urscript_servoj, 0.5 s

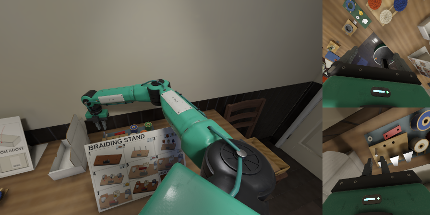R joints 87 36 -99 65 -88 79 -103, 736 -302 132, -1 0 -100, -74 -68 0, 24. L joints 113 51 -100 89 104 -98 38, 624 337 376, 0 0 -100, 0 -100 0, 110. Torso joints 731. Base. Head -53 35. Camera 110 -70 679, 49 -66 -58, -80 -60 0
servoj([1.5229, 0.6201, -1.7314, 1.1423, -1.5278, 1.3839, -1.7913]) # right
rq_move(199) # right
servoj([1.9650, 0.8884, -1.7419, 1.5589, 1.8154, -1.7087, 0.6681]) # left
rq_move(0) # left
set_torso([0.731])
set_base([0.000, 0.000, 0.0000])
set_head([-0.9270, 0.6109])

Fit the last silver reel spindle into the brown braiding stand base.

servoj([1.4924, 0.6125, -1.7348, 1.1243, -1.5385, 1.3553, -1.7989]) # right
servoj([1.9647, 0.8877, -1.7420, 1.5581, 1.8153, -1.7087, 0.6678]) # left
set_head([-0.9260, 0.6109])
